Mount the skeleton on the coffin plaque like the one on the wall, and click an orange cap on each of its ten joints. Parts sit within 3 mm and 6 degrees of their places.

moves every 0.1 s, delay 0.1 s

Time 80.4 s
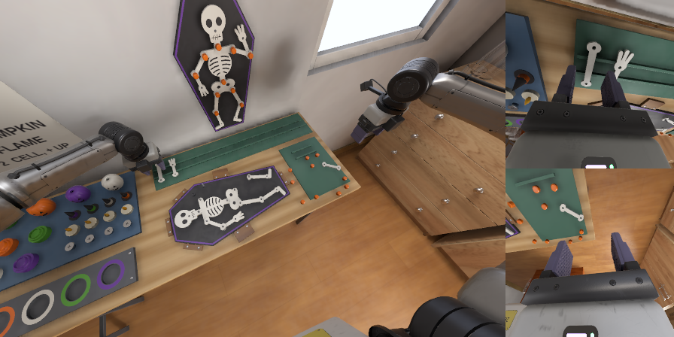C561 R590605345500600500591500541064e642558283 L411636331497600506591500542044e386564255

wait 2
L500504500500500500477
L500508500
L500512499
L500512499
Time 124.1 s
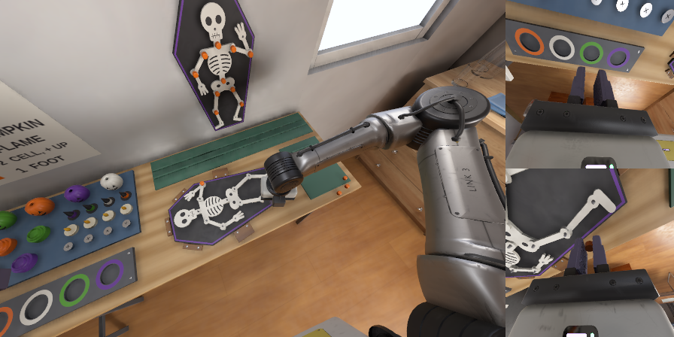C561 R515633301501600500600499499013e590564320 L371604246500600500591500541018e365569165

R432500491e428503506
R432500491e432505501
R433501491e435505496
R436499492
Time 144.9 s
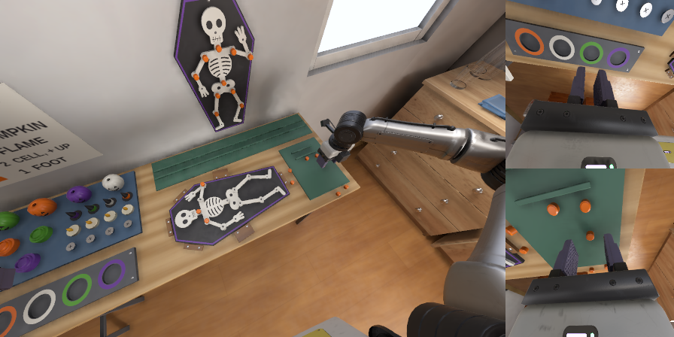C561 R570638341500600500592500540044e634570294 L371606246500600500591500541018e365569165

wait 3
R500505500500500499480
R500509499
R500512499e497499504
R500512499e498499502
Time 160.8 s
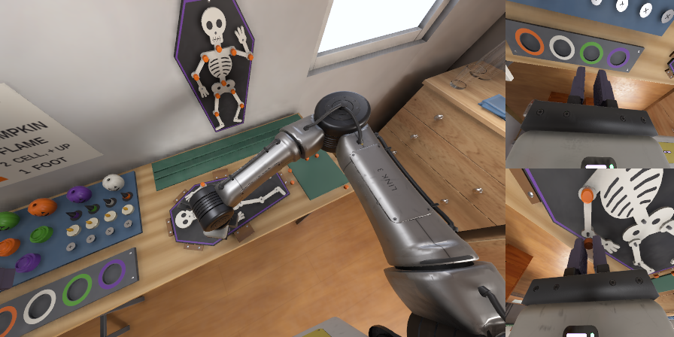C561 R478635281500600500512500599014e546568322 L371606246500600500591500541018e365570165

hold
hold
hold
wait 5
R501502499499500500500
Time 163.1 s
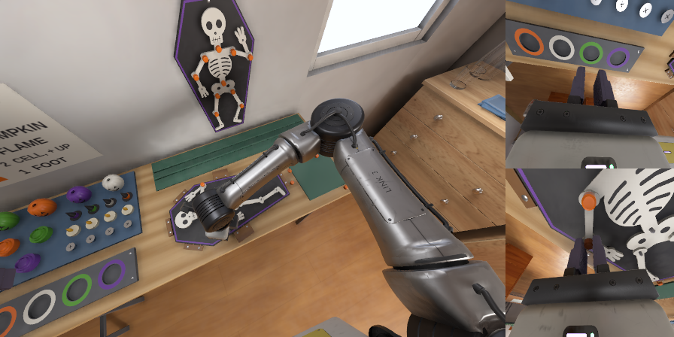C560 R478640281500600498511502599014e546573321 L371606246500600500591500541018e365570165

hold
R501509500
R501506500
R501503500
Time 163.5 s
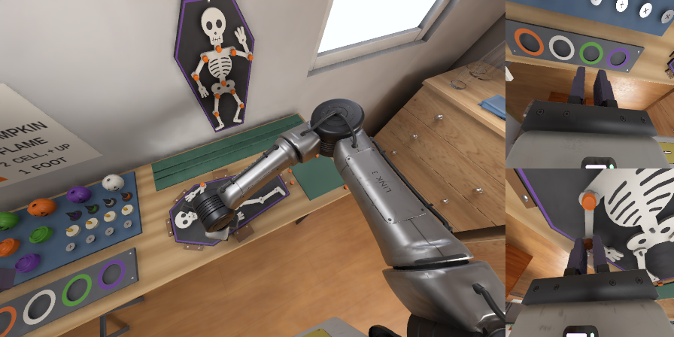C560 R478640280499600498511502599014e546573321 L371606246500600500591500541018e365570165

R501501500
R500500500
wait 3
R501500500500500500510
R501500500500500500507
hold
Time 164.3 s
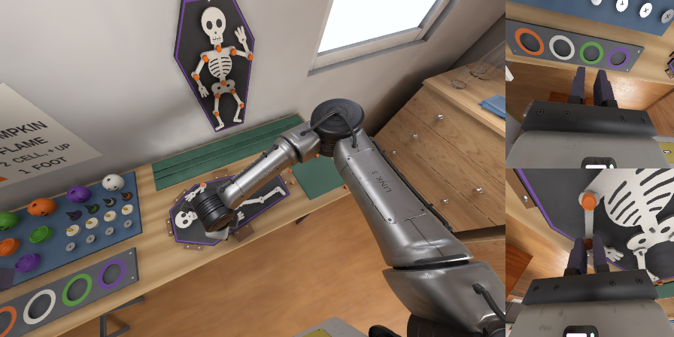C561 R478640281500600498511502599014e546573321 L371606246500600500591500541018e365570165

hold
R500500500
hold
hold
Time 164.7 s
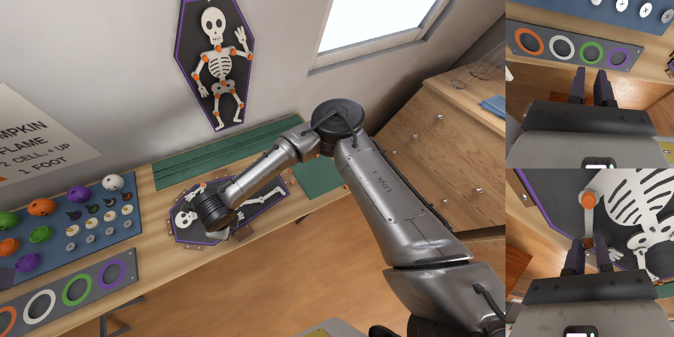C561 R479640281500600498511502599021e546573321 L371606246500600500591500541018e365570165

hold
hold
R500497500
R501493501
R504488503500502500500
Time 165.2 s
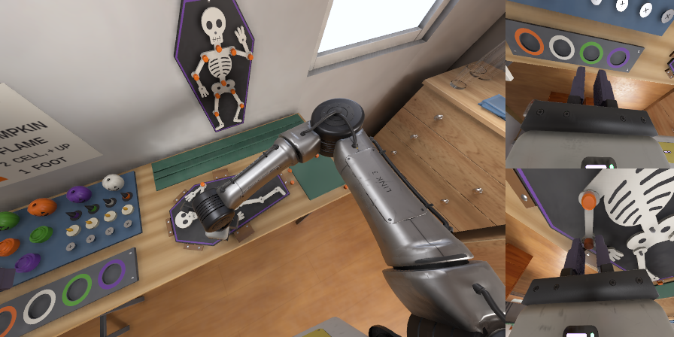C561 R478640281500600498511502599021e546572321 L371606246500600500591500541018e365570165

R510486508500504500524
R523489518500508500500
R536495529500512500500e546490505
R547499537500515500500
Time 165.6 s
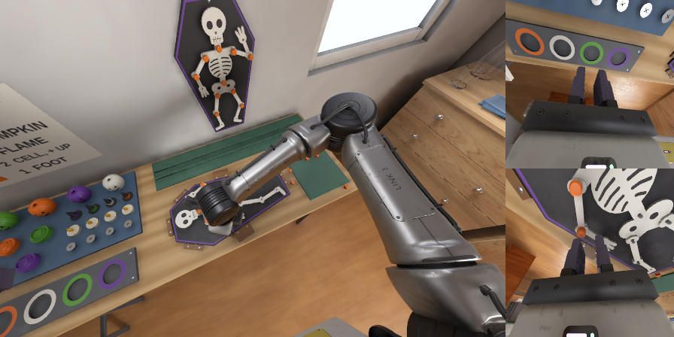C561 R483635284500600498517502599021e553569323 L371606246500600500591500541018e365570165

R552500541500517500500
R555501542500519500500
R554500542501519499500
R554500542501518499500
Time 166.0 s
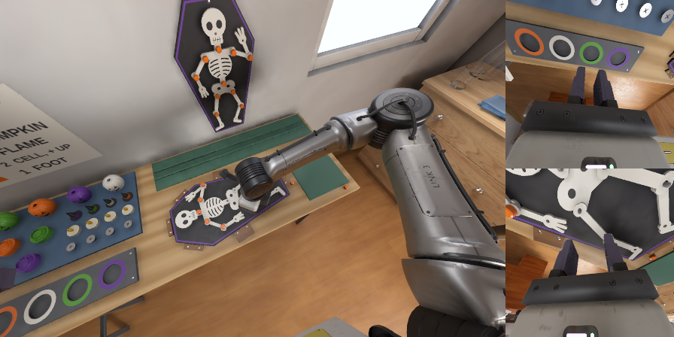C561 R503635300499600498540502592045e580568322 L371607246500600500591500541018e365570165

R554500543500518499500e559497481
R554500543500518500500e554496479 Le500501500
R553500542500518500500e547497478
R553500542501518499500 Le500496500
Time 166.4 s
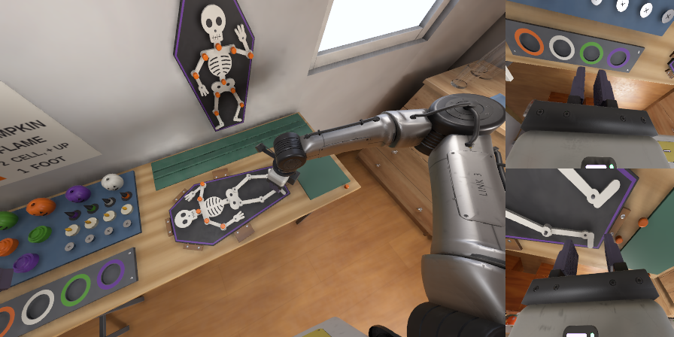C561 R526634318499600499562502578045e604566315 L371605246500600500591500542018e365570165

R554502542501519499500
R553500541501518499500
R551499541500517499500e525500482
R545500536500515499500e518499486
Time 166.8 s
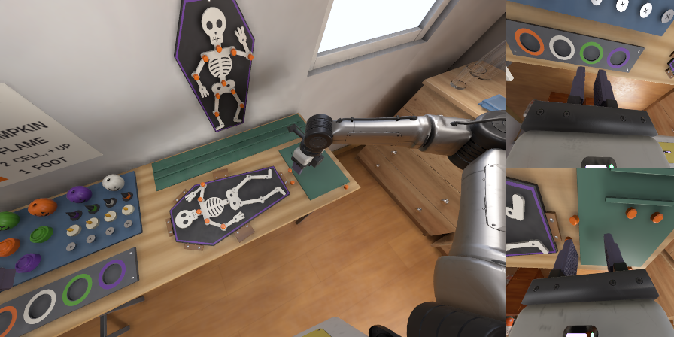C561 R548635335499600500580501559045e621567306 L371606246500600500591500541018e365570165

R537500531501513500500e512499490
R528502522501510500500
R519504515500507499500
R510506508
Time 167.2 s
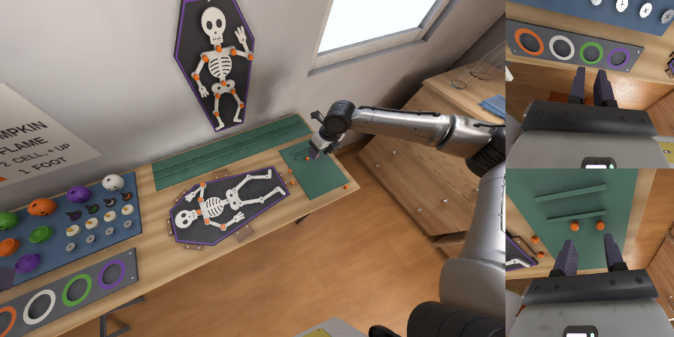C561 R564635348500600500590501543045e627567301 L371606246500600500591500541018e365570165

R504508504500501500500
R501507501
R501504500
R500501500
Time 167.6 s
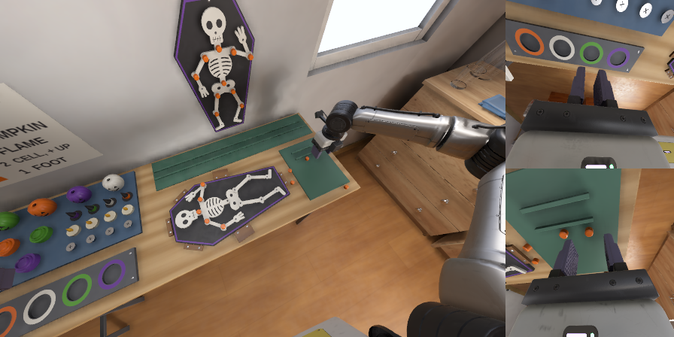C561 R567638351500600499592500540045e627568301 L371606246500600500591500541018e365570165

hold
hold
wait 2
R499505500500500500480
R499509501
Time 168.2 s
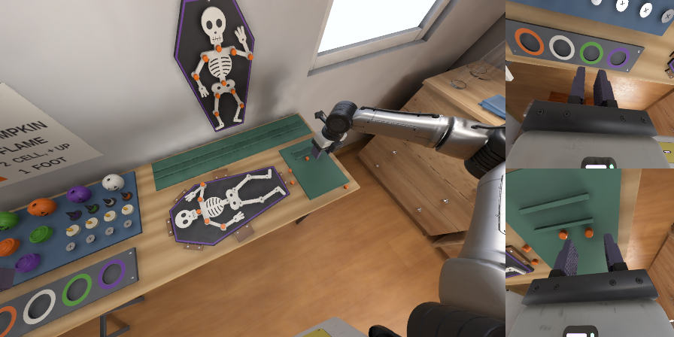C561 R567638351500600499592500540045e627568301 L371606246500600500591500541018e365570165

R499512500
R500512500
R500512500
R500510500
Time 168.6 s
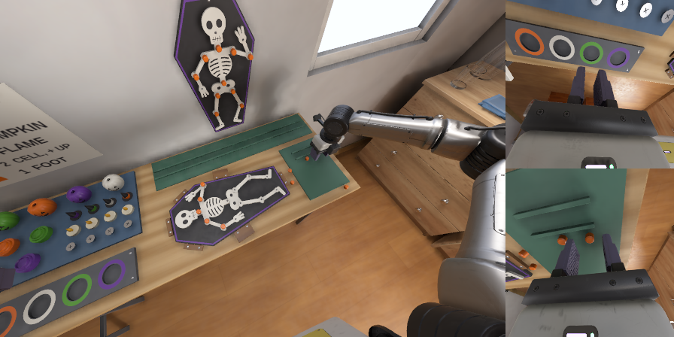C561 R566642351500600499592500540036e626570302 L371606246500600500591500541018e365570165

R500507500
R500504500
hold
hold
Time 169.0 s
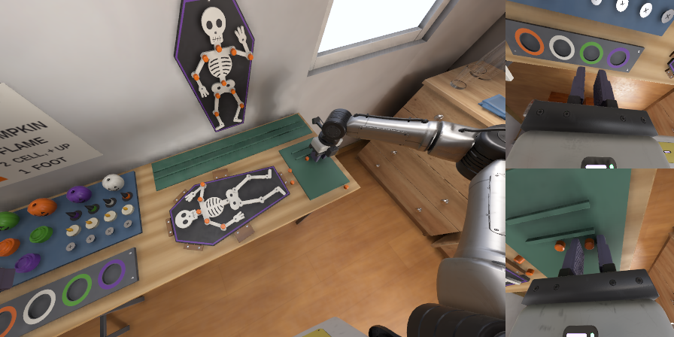C561 R566645351500600499592500540025e625571302 L371606246500600500591500541018e365570165

R500500500500500500476
hold
hold
hold
hold
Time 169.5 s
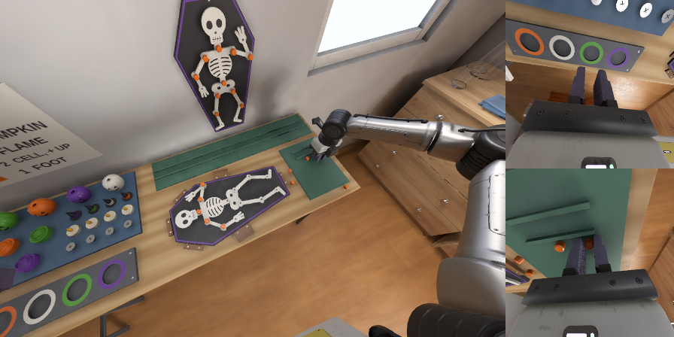C561 R566646351500600499592500540014e625571302 L371606246500600500591500541018e365570165

hold
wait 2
R500496500
R499491500
R494482497
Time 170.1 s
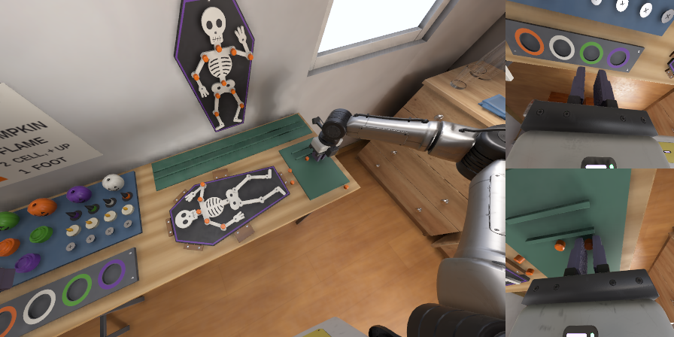C561 R566645351500600499592500540013e626571302 L371606246500600500591500541018e365570165

R486475493500498500500
R471477484500495500500e492488506
R457484476500492500500e483489513
R446493470500491500500
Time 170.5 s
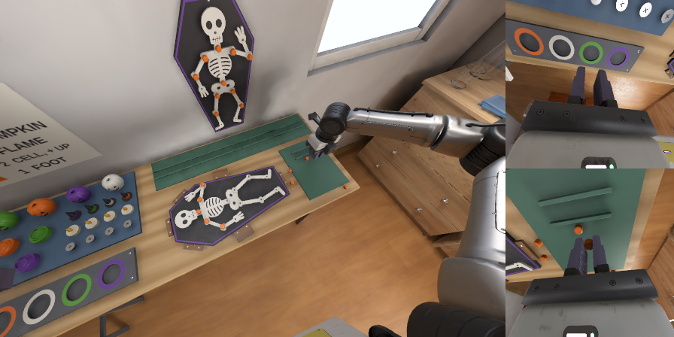C561 R558636346500600500590500544013e625568303 L371606246500600500591500541018e365570165

R441498468500490500500
R440500467500490500500
R440500467500490500500e457498524
R441500466499490500500e453497523
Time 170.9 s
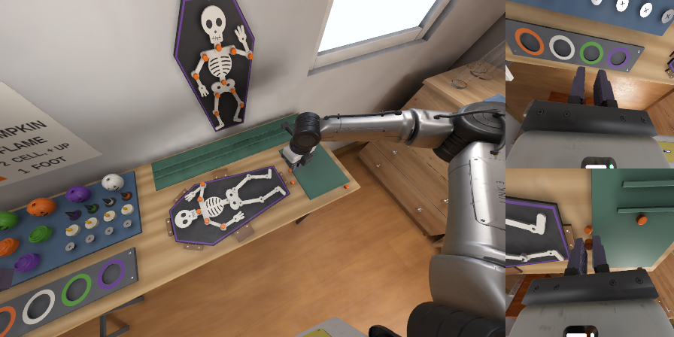C561 R534634333501600500583499556013e612566311 L371606246500600500591500542018e365570165

R440500467499489501500e450498521
R440501467500489501500
R440500467500490500500
R441500467500490500500
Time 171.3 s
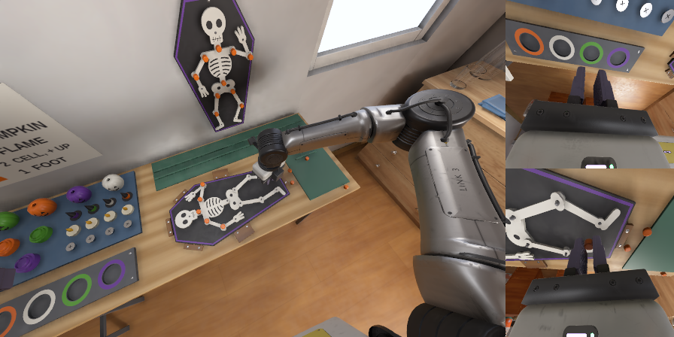C561 R510635319500600500573500568013e591566320 L371606246500600500591500541018e365570165

R444500469500490500500e442501508
R450500472500491501500e447501504
R458500476500493501500e454501501 Le500501500
R469502482500495500500
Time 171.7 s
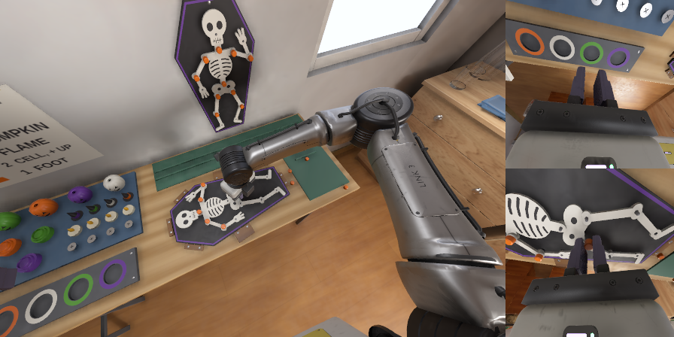C560 R486636305500600500563500578013e562568323 L371607246500600500591500541018e365570165

R479502488500496500500
R488503494
R495506498
R499505499
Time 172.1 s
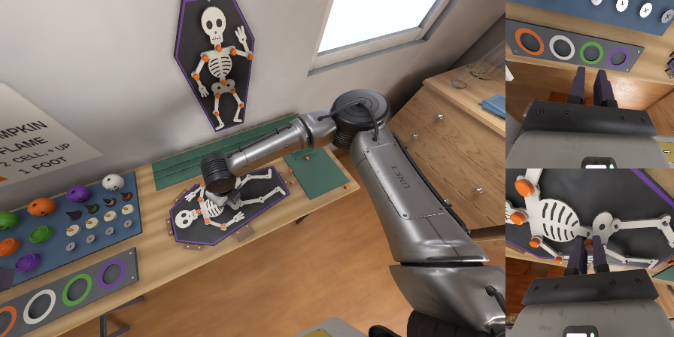C561 R479636302500600500560500580013e556568323 L371606246500600500591500541018e365570165

R500503500
hold
hold
hold
hold
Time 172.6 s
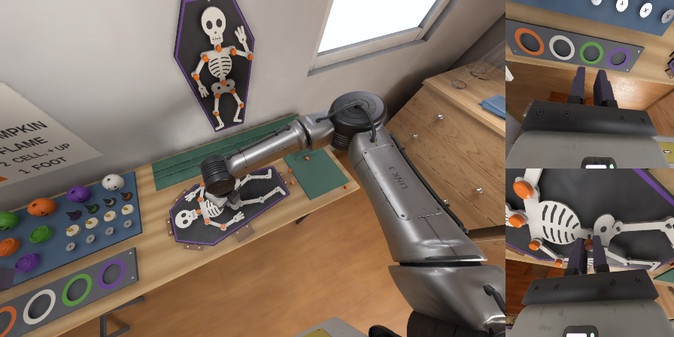C561 R479637302500600500560500580013e555569323 L371606246500600500591500541018e365570165

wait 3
R500502500500499499500
R501504500501499499500
R501506500501499499500
R500507500
R500507500
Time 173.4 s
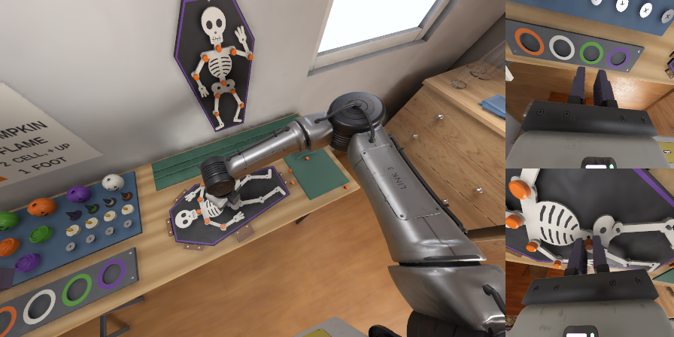C561 R480638302501600501559498581013e555570323 L371606246500600500591500541018e365570165

R500507500
R500506500
R500504500
R500502500
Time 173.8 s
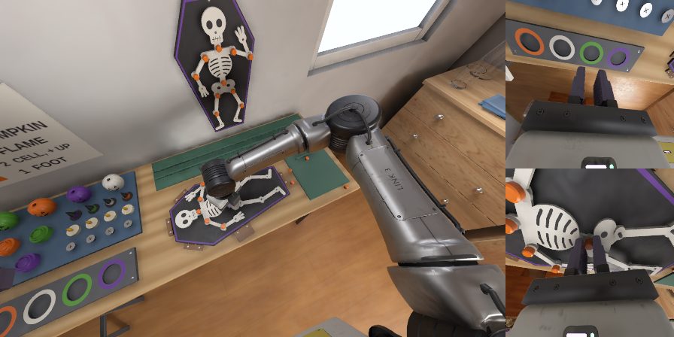C561 R480641302501600501559498581013e554571323 L371606246500600500591500541018e365570165

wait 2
R500504500
R500507500
R500510500
R500512500
hold
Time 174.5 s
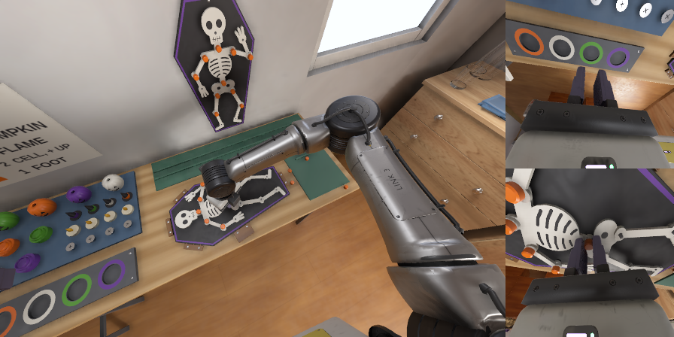C561 R479642302501600501559499581013e554572323 L371606246500600500591500541018e365570165

hold
R501509500
R501506500
R501503500
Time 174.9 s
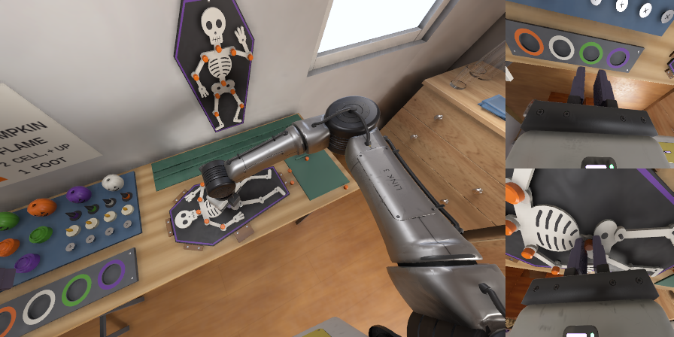C560 R479642302501600501559499581013e554572323 L371606246500600500591500541018e365570165

R501501500
R500500500
hold
hold
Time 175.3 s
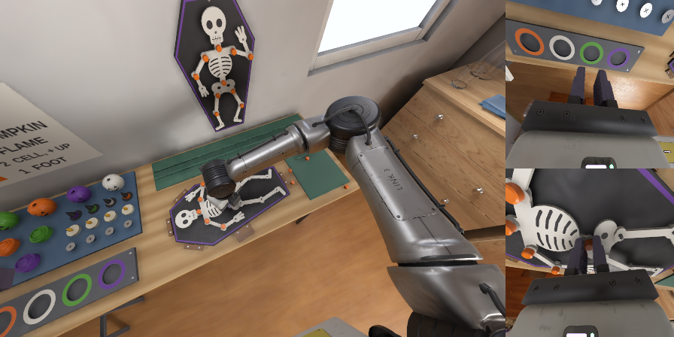C561 R479642302501600501559498581013e554572323 L371606246500600500591500541018e365570165

R500500500500500500510
R500500500500500500507
hold
hold
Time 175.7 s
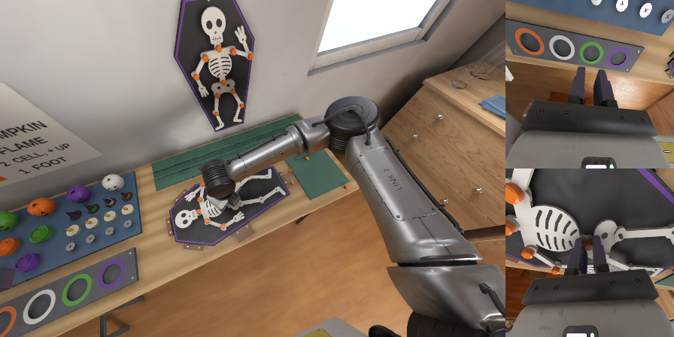C561 R479642302501600501559498581013e554572323 L371606246500600500591500541018e365570165

hold
hold
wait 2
R500496500
R501492500
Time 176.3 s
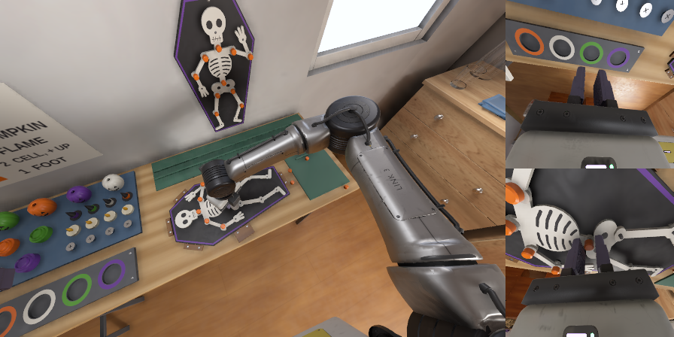C561 R479642302501600501559498581020e554572323 L371606246500600500591500541018e365570165

R506485503500501500500e506488501
R513482507500502500524e514485501
R529486517500504500500e533489502
R545494525500507500500e550494501
